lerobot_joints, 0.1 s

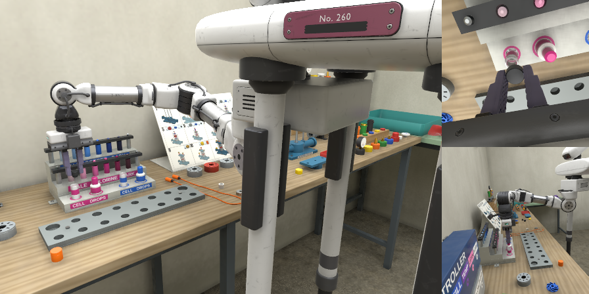R joints 20 104 -86 90 -76 94 -102, 731 238 966, 0 0 -100, -12 -99 0, 22. Torso joints 589. Base. Camera -190 576 1292, 67 -69 -28, -72 -69 0
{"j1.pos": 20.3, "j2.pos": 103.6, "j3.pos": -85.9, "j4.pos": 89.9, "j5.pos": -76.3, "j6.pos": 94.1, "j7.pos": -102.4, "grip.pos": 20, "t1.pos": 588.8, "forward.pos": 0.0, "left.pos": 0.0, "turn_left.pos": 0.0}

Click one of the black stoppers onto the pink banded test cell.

{"j1.pos": 19.5, "j2.pos": 102.9, "j3.pos": -86.7, "j4.pos": 89.4, "j5.pos": -77.0, "j6.pos": 93.5, "j7.pos": -102.3, "grip.pos": 0, "t1.pos": 588.8, "forward.pos": -0.2, "left.pos": 0.1, "turn_left.pos": 0.0}
